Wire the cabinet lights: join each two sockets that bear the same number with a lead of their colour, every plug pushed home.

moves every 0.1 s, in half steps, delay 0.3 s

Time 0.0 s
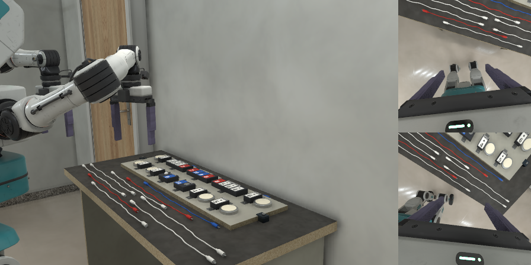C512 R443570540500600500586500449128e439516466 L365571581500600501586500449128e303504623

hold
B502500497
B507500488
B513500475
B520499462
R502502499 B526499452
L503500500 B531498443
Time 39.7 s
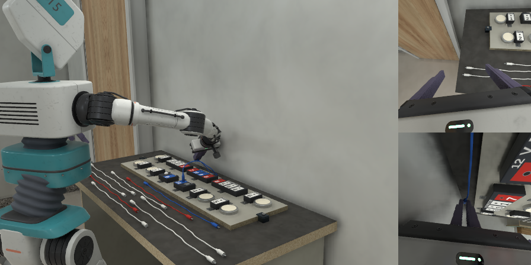C512 R488627694472564571409507458011e489562576 L344606705539582542574500432128e252535643

R503456487485480473500
R501458483484480474500e496450514
R500460479484480474500
R501460476485478473500
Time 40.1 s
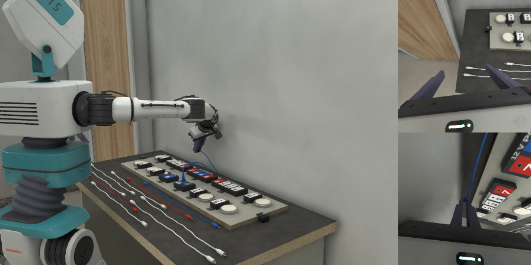C512 R489616692477577559420519443011e489551579 L344606705539582542574500432128e252535643

R501466470482478473500
R501470467482480473500
R502474465485480473500
R503478461485480473500
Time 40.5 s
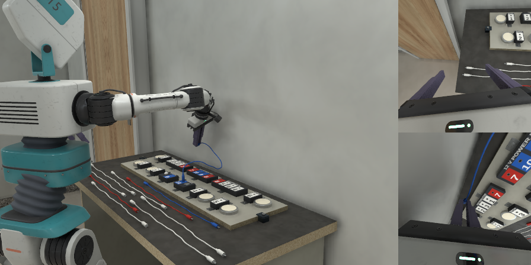C512 R489608687485587547435527429011e489541581 L344606705539582542574500432128e252535643

R504484458484480474500
R502490456484480474500
R502494456482480473500e498474491
R504498455484480472500e498474491
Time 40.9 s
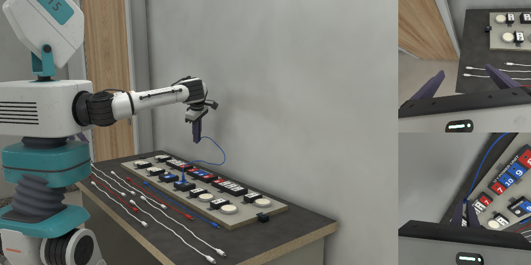C512 R490602679498594535453530417011e488534580 L344606705539582542573500432128e252535643

R502500456485480473500
R503504453484480474500
R503506453484480474500
R502508456484480474500
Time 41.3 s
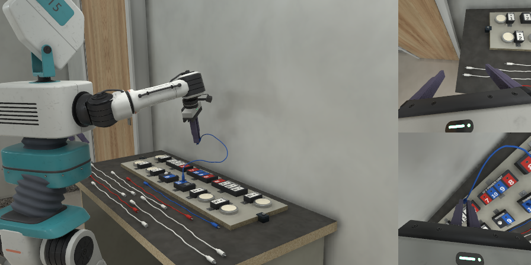C512 R491601669514596525472528408011e488529578 L344607705539582542574500432128e252536643

R502512456482480473500
R504516458484480472500
R502522459485480473500
R503526463484482474500e495494509
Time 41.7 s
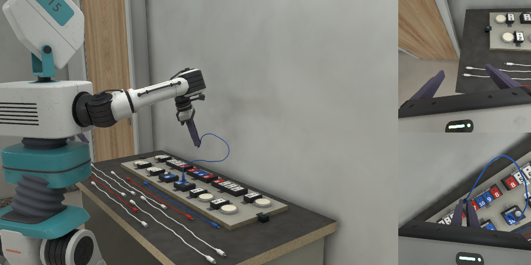C512 R491603659530594517492520402011e489527576 L344606705539582542574500432128e252536643

R501532467484482474500e491498521
R499538477485480473500e495520522
R500546484485480476500e495534528
R501556492490488485500e495532525
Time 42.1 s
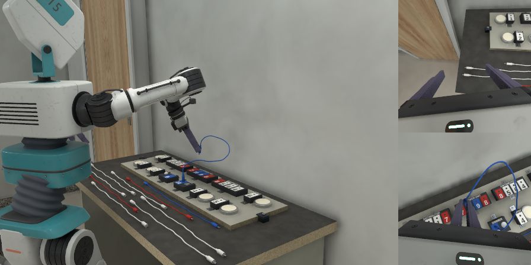C512 R492608650547588512509508401011e489526576 L344606705539582542574500432128e252536643

R499560496496496493500e499536517
R499544498e502532506
R502522499e503524500
R500506500
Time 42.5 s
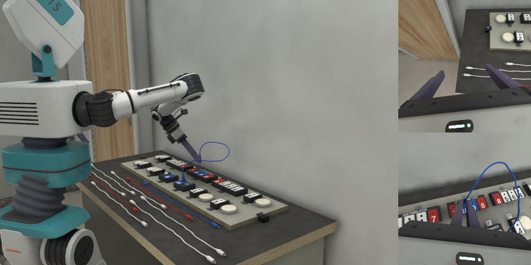C512 R492619647558581510521497402011e487531581 L344606705539582542574500432128e252535643

R500502500
hold
R500500500
hold
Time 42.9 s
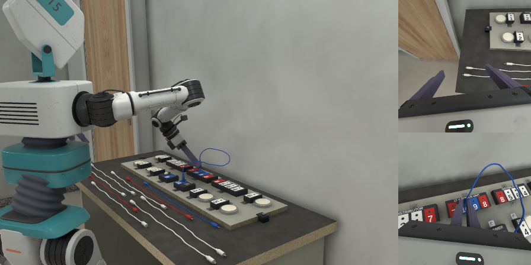C512 R492623647559580510521497402011e488537582 L344606705539582542573500432128e252535643

hold
hold
hold
R501506502
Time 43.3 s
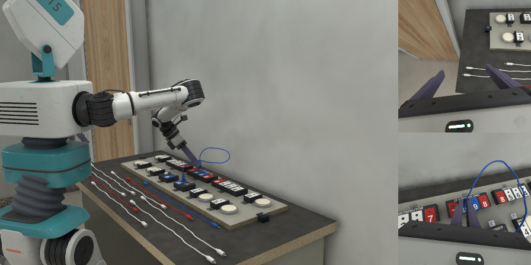C512 R492623647558580510521497402011e488537582 L344606705539582542574500432128e252535643

R501512502
R501518502
R498520501
R497522500
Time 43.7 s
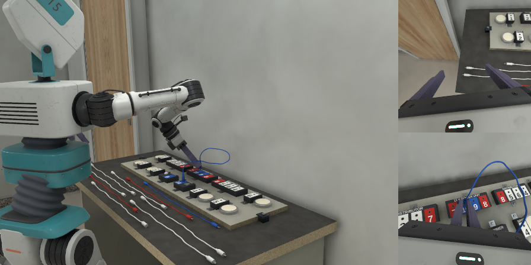C512 R492624647558580510521497402011e488537582 L344606705539582542574500432128e252535643

R496528498
R493534498
R493534498
R493536498498498507500
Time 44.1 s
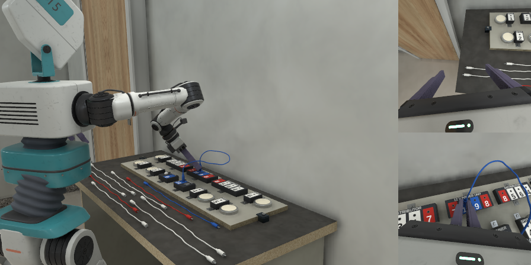C512 R492627648560580510521497402011e487539584 L343606705539582542574500432128e252535643

R493532498
R496520498
R499506498
R500504500
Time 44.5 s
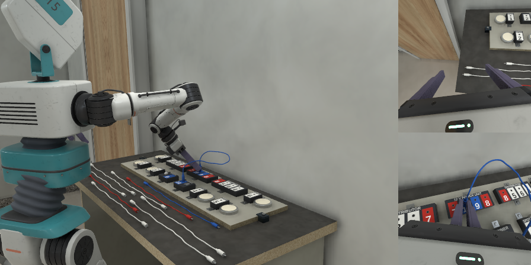C512 R492628648562578511520498402011e487540585 L343606705539582542573500432128e252535643

hold
hold
hold
R499504498500500503510
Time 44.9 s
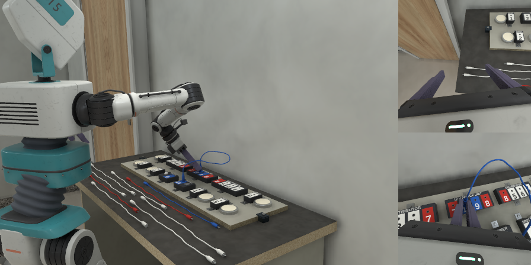C512 R492628648559580511521497402011e487540583 L344607705539582542574500432128e252536643

R499504498500500503508
hold
hold
hold
hold
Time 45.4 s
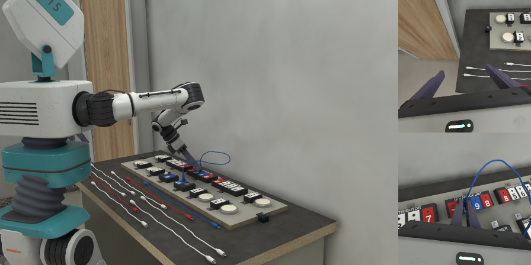C512 R492628648559580511521498402011e487540583 L344606705539582542574500432128e252535643

hold
hold
R486478499e497482503
R471456496
R457442492
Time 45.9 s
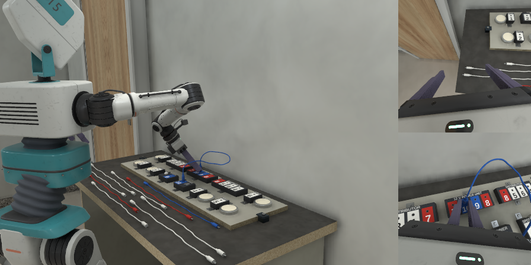C512 R492628647558581511521498402019e488540583 L344606705539582542574500432128e252535643

R451436492
R451432492
R450430490e486464512
R450432490
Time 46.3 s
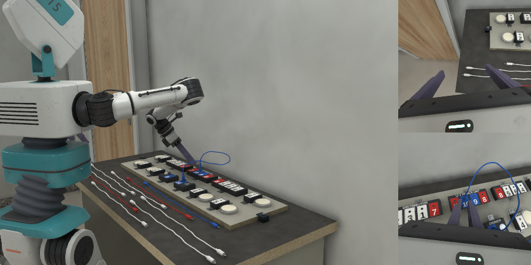C512 R485618646558581511521498402019e487535583 L344606705539582542574500432128e252535643

R454436492
R472462495
R492488499
hold
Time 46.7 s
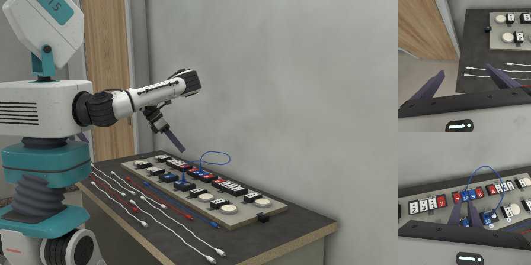C512 R475605644558581511521498402019e485528584 L344606705539582542574500432128e252535643

hold
B500500499
B500500493
B500500482
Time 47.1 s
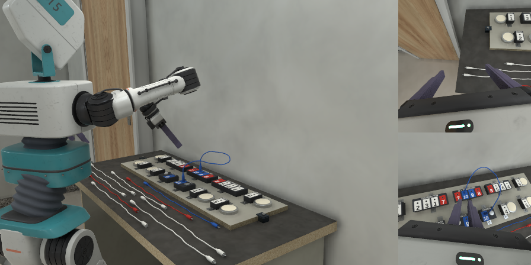C512 R472600644558581511521498402019e484526585 L344606705539582542574500432128e252535643

B500500468
R502500499 L503500500 B500500456
R502500496 B500500446
L503500500 B500500437
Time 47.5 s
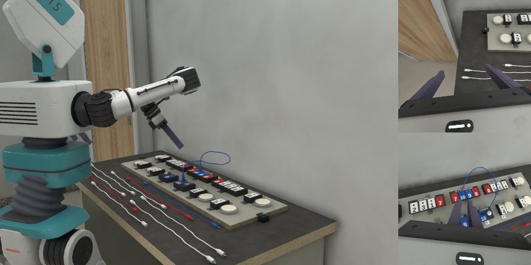C512 R475600639558581508517497402019e485526582 L349606706541582541571500430128e254535645

B500500430
B500500427
B500500426
R500500500 B500500427
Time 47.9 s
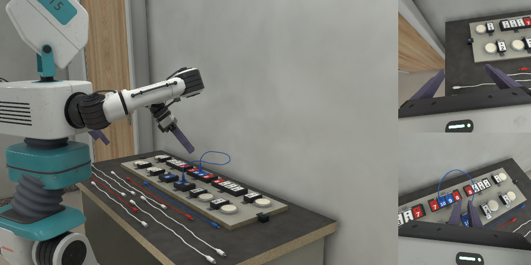C512 R488600617559581498500498400019e488526561 L376606705547582533558500418128e270535661

B500500430
B500500436
B500500444
B500500454
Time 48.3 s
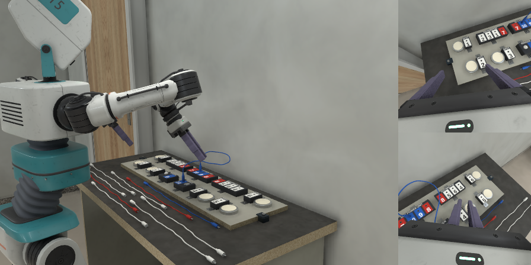C512 R499600587557581485478498403019e486526532 L409607697553582521538500407128e296535678

B500500466
R500500503 L498500501 B500500479
B500500492
R500500503 L497500503
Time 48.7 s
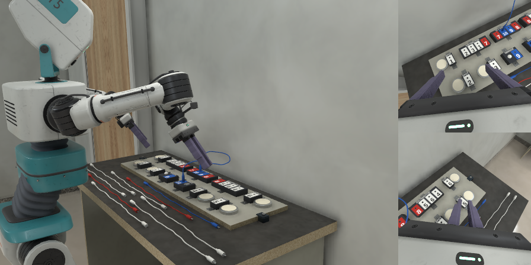C512 R502600566554581477464498407019e480526510 L429606688556582513524500403128e319535687

hold
hold
R500500500
hold
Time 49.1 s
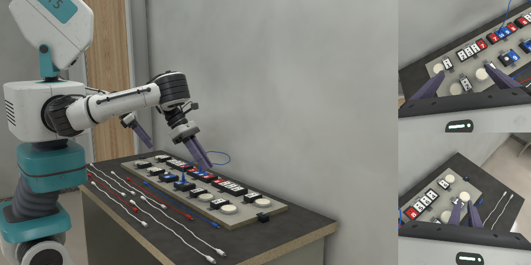C512 R502600561553581475460498408019e478526506 L434607686556582511520500402128e323535688

hold
R502500490491490508500
R503502482482478515500
R503502479479474518500
R503502479479474518500
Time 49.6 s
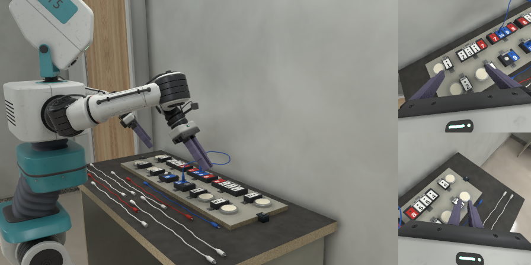C512 R502600561553581475461496408019e478526506 L434606686556582511520500402128e323535688

R503502479480474517500
R503502479480474517500
R505502481479474518500
R505504481479476518500
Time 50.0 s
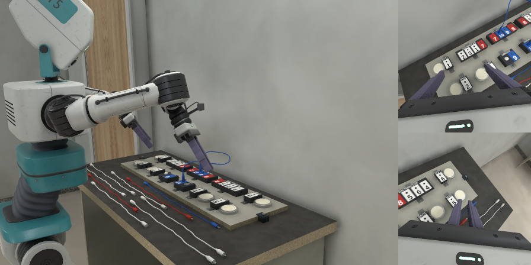C512 R503600556547583471481477404019e478526503 L434606686556582511520500402128e323535688

R503504479479476518500
R503504479479474518500
R503506479479474518500e498494501
R505506481480474517500
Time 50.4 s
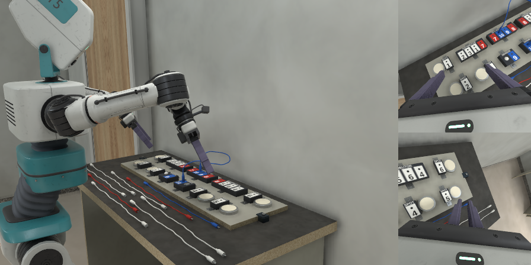C512 R504601552542584467504462408019e477526501 L434606686556582511520500402128e323535688

R503506482480474517500
R502508480479474518500
R502510480479474518500
R503508482479476518500
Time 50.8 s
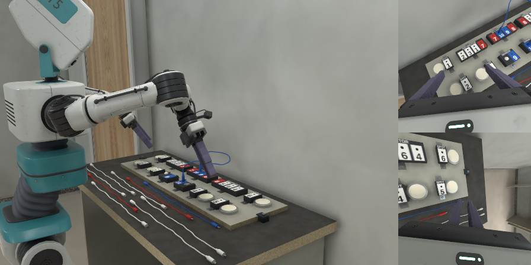C512 R505602547538584461527450418019e477525501 L434607686556582511520500402128e323535688

R504508483479476518500
R504510483480474517500
R503512482480474517500
R501512483477474516500
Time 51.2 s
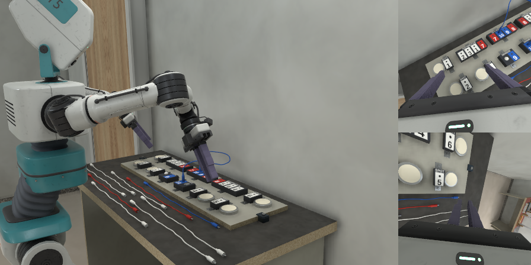C512 R505604543534582454549443434019e477526502 L434606686556582511520500402128e323535688

R503514485477474516500e502498514
R503514485480474517500
R501514486480474517500
R501516486479476518500
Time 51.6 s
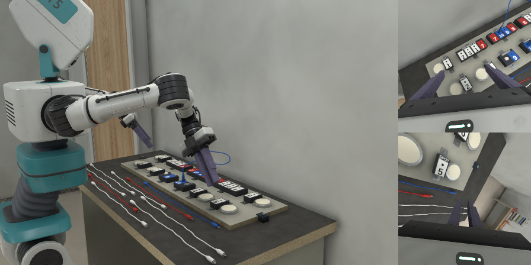C512 R506607539534579448568442456019e478527504 L434606686556582511520500402128e323535688

R503518487479476518500
R501518489479474518500
R501518489480474517500
R502518490480474517500
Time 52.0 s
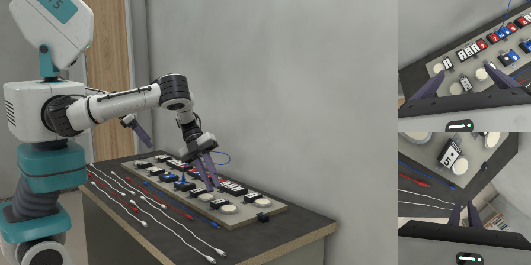C512 R506610536534574442582447479019e478527507 L434606686556582511520500402128e323535688

R501520492480474517500
R502520493480474520500
R502520493479474518500
R500520494480474517500e501504526
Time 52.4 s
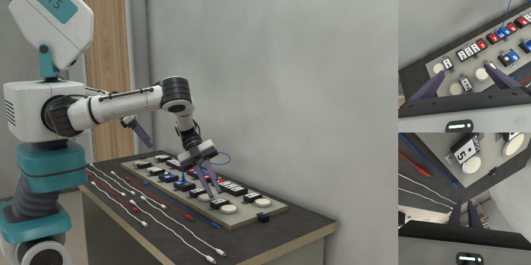C512 R507614534536570438589455501019e479530510 L434606686556582511520500402128e323535688

R499520496480476517500
R499520496480476517500
R499522496479474518500
R500522497479474518500
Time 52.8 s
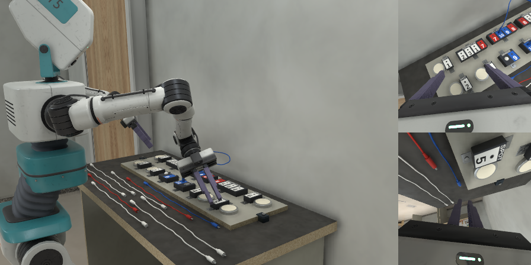C512 R507618533539565435592470525019e479532515 L434606686556582511520500402128e323535688

R502524499480474517500
R500524500483476517500
R500524500489486512500
R500522500495494504500e501520504
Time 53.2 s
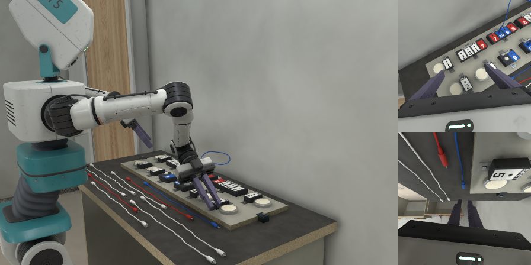C512 R507623532544559432588488546019e480534520 L434606686556582511520500402128e323535688

R499514498e502518499
R500504500500500500500
R500500500
hold
